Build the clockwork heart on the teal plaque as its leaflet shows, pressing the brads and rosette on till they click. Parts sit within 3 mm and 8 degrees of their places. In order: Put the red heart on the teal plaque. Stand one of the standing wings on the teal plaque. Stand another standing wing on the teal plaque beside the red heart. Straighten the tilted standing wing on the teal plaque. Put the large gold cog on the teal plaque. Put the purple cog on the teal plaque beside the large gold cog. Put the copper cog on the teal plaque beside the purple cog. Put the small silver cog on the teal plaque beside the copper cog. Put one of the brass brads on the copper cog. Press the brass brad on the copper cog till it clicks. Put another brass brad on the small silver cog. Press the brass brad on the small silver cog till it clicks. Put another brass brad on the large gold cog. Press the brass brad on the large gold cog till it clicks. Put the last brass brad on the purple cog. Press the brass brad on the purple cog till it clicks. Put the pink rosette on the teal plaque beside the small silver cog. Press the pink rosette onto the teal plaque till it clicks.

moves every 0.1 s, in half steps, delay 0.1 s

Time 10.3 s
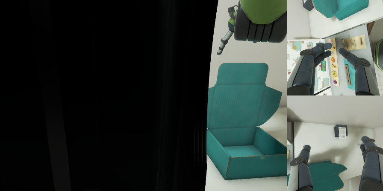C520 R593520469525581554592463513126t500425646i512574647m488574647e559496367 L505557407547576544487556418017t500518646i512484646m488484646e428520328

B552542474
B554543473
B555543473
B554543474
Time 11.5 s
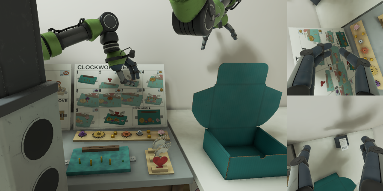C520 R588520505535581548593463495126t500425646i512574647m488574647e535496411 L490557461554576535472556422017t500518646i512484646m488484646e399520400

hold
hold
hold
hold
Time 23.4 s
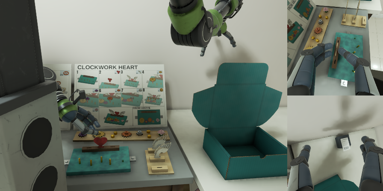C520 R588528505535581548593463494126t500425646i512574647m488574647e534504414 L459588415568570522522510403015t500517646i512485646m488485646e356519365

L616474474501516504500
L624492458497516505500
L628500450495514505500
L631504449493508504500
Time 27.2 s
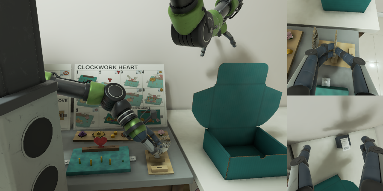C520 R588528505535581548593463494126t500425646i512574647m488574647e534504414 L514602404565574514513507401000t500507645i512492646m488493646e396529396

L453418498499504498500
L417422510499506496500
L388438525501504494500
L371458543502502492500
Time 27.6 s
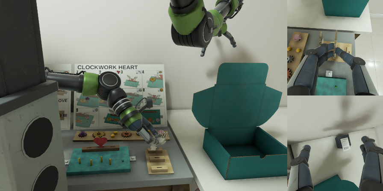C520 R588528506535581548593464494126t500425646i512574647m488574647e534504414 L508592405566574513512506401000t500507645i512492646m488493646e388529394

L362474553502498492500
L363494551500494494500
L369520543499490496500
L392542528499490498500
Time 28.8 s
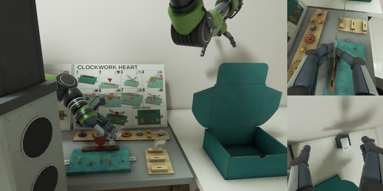C520 R588528506535581548593463494126t500425646i512574647m488574647e534504414 L473596416569571515517505402000t500507645i512492646m488493646e366525378

L499502496502498500500
L502506492504498501500
L502510492
L500512494
L499512498502498499500
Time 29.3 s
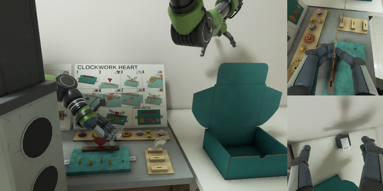C520 R588528506535581548593463494126t500425646i512574647m488574647e534504414 L474597416569571517518506402000t500507645i512492646m488493646e365525379

L498512500
L498514500
L497516497
L499498498t500484492i500515492m500514493
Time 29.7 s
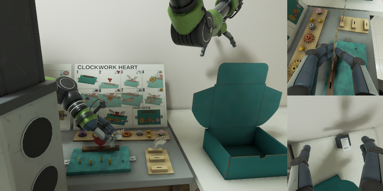C520 R588528505535581548593463494126t500425646i512574647m488574647e534504414 L474599416569570518518507402000t500507644i512492646m488493646e365525379

hold
hold
hold
hold
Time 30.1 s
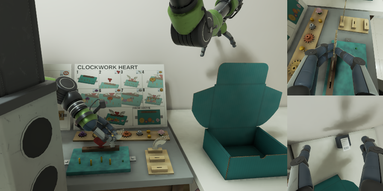C520 R588528506535581548593463494126t500425646i512574647m488574647e534504414 L474598416569570518518507402000t500507644i512492646m488493646e365525379

hold
L497496497
L496494499
L498490500
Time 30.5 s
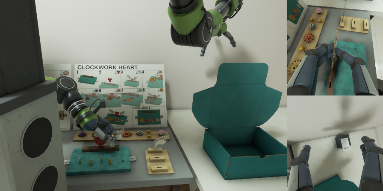C520 R588528505535581548593463494126t500425646i512574647m488574647e534504414 L474598416569570518518507402000t500507644i512492646m488493646e365525379

L498490500
hold
L499494498
hold
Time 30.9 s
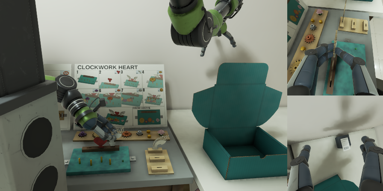C520 R588528506535581548593463494126t500425646i512574647m488574647e534504414 L474597416569570518518507402000t500507644i512492646m488493646e365525379

hold
hold
L498500500500500502500
L499500498498500508500
L500498498497500514500
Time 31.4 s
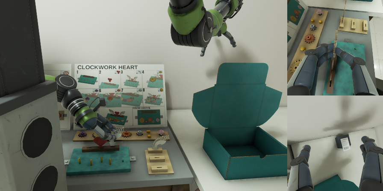C520 R588528506535581548593463494126t500425646i512574647m488574647e534504414 L474597416568571518518507402000t500507644i512492646m488493646e365525379

L502496499496500524500
L504494499494498531500
L504494499493498535500
L504494501493498535500
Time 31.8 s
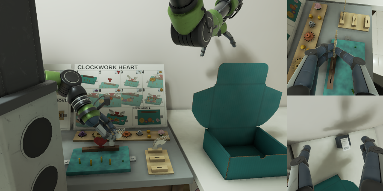C520 R588528505535581548593463494126t500425646i512574647m488574647e534504414 L474597416559579516518507402000t500507644i512492646m488493646e366526381

L500500500495498528500
L500506500
L499512498
L499514498
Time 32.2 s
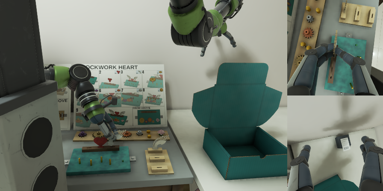C520 R588528506535581548593463494126t500425646i512574647m488574647e534504414 L474597416547587515518507402000t500507644i512492646m488493646e370527384

L499514498
L498512500
L498510500
hold
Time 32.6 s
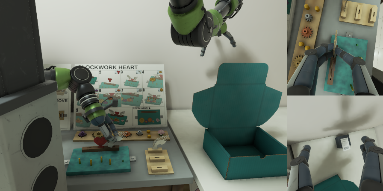C520 R588528505535581548593463494126t500425646i512574647m488574647e534504414 L474599416547587515518507402000t500507644i512492646m488493646e371527385

L498498500
L496498499
hold
hold
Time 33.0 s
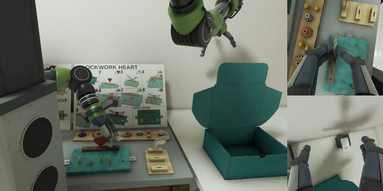C520 R588528505535581548593463494126t500425646i512574647m488574647e534504414 L474599416546587514518507402000t500507644i512492646m488493646e372527385

hold
L499500498
hold
L497502497
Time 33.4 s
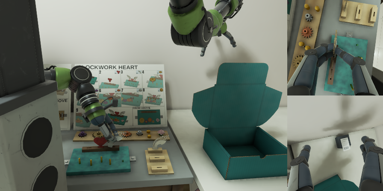C520 R588528505535581548593463494126t500425646i512574647m488574647e534504414 L474599416546587514518507402000t500507644i512492646m488493646e371527385

hold
Lt500485493m500515493
hold
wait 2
L498500500
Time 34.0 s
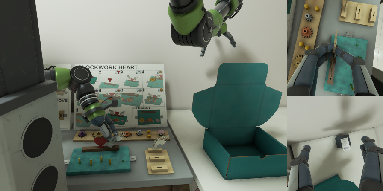C520 R588528505535581548593463494126t500425646i512574647m488574647e534504414 L474599416547587515518507402000t500507645i512492646m488493646e371527385

hold
L499496498
hold
L499498496
L497496497
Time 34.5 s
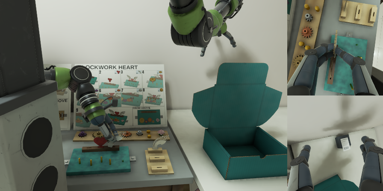C520 R588528506535581548593463494126t500425646i512574647m488574647e534504414 L474598415546587514518507402000t500507645i512492646m488493646e371527385

hold
L496498499
L496502499
L496504499
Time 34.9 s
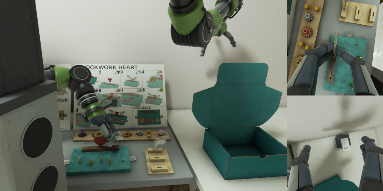C520 R588528505535581548593463494126t500425646i512574647m488574647e534504414 L474598415546587514518507402000t500507645i512492646m488493646e371527385

L498504500
L498504500
L499506498
hold
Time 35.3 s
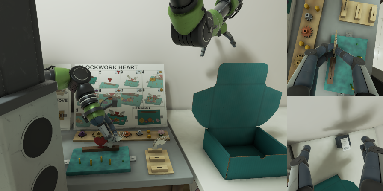C520 R588528505535581548593463494126t500425646i512574647m488574647e534504414 L474599415547587514518507402000t500507645i512492646m488493646e371527385

L498504500
L498500500
L496498501
L496500499
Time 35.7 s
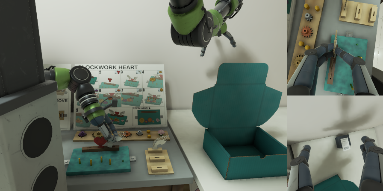C520 R588528505535581548593463494126t500425646i512574647m488574647e534504414 L474599415546587514518507402000t500507645i512492646m488493646e371527385

L496502499
hold
L498504500
hold
L500502500
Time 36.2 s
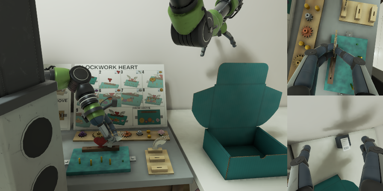C520 R588528505535581548593463494126t500425646i512574647m488574647e534504414 L474599416547587514518507402000t500507645i512492646m488493646e371527385

L500500502
L501500502
L502498500
L504498499
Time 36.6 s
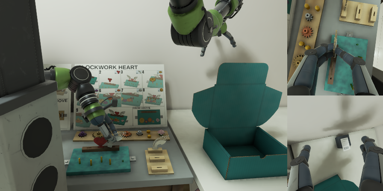C520 R588528505535581548593463494126t500425646i512574647m488574647e534504414 L474599416546587514518507402000t500507645i512492646m488493646e371527385

hold
L503496497
hold
L499498496
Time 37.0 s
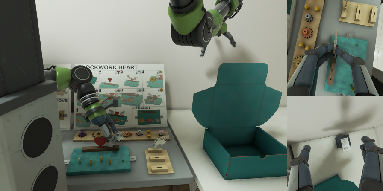C520 R588528506535581548593463494126t500425646i512574647m488574647e534504414 L475598416546587514518507402000t500507645i512492646m488493646e372527385

L499502498
L499504498
L499504498
L498504500
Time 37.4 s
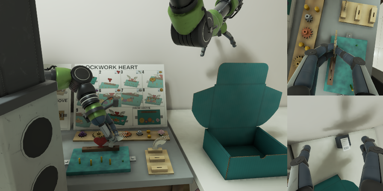C520 R588528505535581548593463494126t500425646i512574647m488574647e534504414 L475599416546587514518507402000t500507645i512492646m488493646e372527385

hold
L496504499
L495502497
L493500494
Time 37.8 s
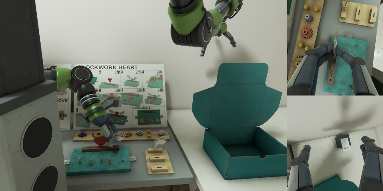C520 R588528505535581548593463494126t500425646i512574647m488574647e534504414 L475599416547587515518507402000t500507645i512492646m488493646e372527385

L495500495
L495498495
L493498496
hold
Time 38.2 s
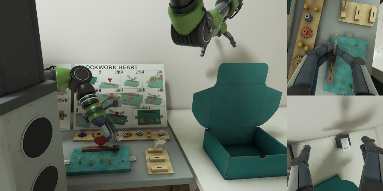C520 R588528506535581548593463494126t500425646i512574647m488574647e534504414 L475598415547587515518507402000t500507645i512492646m488493646e371527385

L495496497
L496496499
L496498499
L498502500
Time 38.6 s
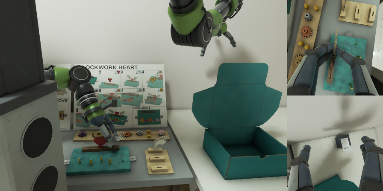C520 R588528505535581548593463494126t500425646i512574647m488574647e534504414 L474598415546587514518507402000t500507645i512492646m488493646e371527385

hold
L499504498
L499504498
L498506500
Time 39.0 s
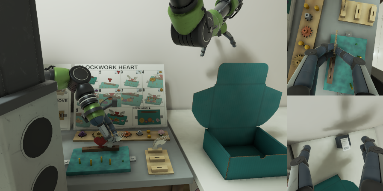C520 R588528506535581548593463494126t500425646i512574647m488574647e534504414 L474598415546587514518507402000t500507645i512492646m488493646e371527385

hold
hold
L496502499
L494500500
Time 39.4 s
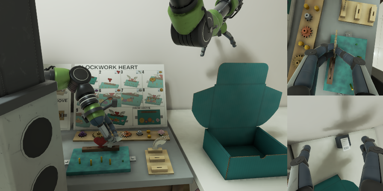C520 R588528505535581548593463494126t500425646i512574647m488574647e534504414 L474599415547587515518507402000t500507645i512492646m488493646e371527385

hold
L495498503
L497498503
hold
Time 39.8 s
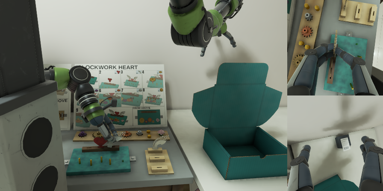C520 R588528505535581548593463494126t500425646i512574647m488574647e534504414 L474598415547587514518507402000t500507645i512492646m488493646e371527385

L500496502
L500496502
L500498502
hold
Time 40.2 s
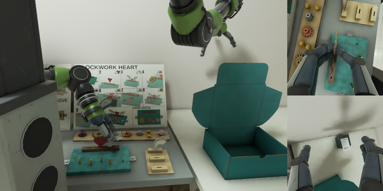C520 R588528506535581548593463494126t500425646i512574647m488574647e534504414 L473598416546587514518507402000t500507645i512492646m488493646e371527385

L498504500
hold
L499506498
hold
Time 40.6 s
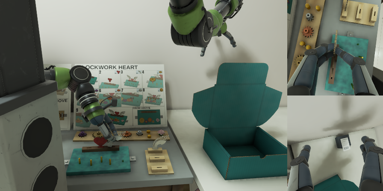C520 R588528505535581548593463494126t500425646i512574647m488574647e534504414 L474599416546587514518507402000t500507645i512492646m488493646e371527385

L498506500
L496506499
L496508499
hold
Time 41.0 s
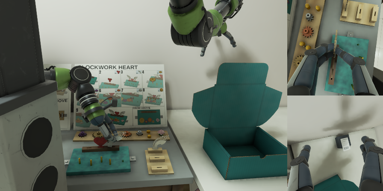C520 R588528505535581548593463494126t500425646i512574647m488574647e534504414 L474599416547587515518507402000t500507645i512492646m488493646e371527385

L497504497
hold
hold
hold
